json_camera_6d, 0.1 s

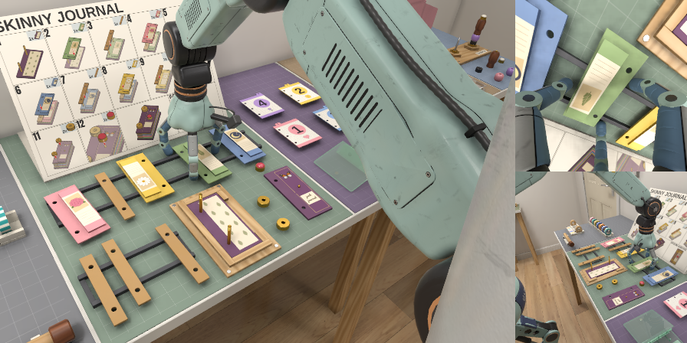R -135 -30 910, -7 76 64, -78 36 -52, 93, tips 0 -55 147, 47 27 146, -48 27 147. Base. Camera 582, 7 -77 -64
{"arm": {"position": [-0.135, -0.030, 0.910], "rotation": [0.623, 0.538, -0.568, -0.779, 0.357, -0.515], "gripper": 0.093, "thumb": [0.000, -0.055, 0.147], "index": [0.047, 0.027, 0.146], "middle": [-0.048, 0.027, 0.147]}, "base": [0.000, 0.000, 0.000]}

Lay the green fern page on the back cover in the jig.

{"arm": {"position": [-0.135, -0.028, 0.911], "rotation": [0.622, 0.536, -0.571, -0.780, 0.359, -0.513], "gripper": 0.076, "thumb": [0.000, -0.044, 0.147], "index": [0.042, 0.024, 0.147], "middle": [-0.038, 0.021, 0.147]}, "base": [0.000, 0.000, 0.000]}
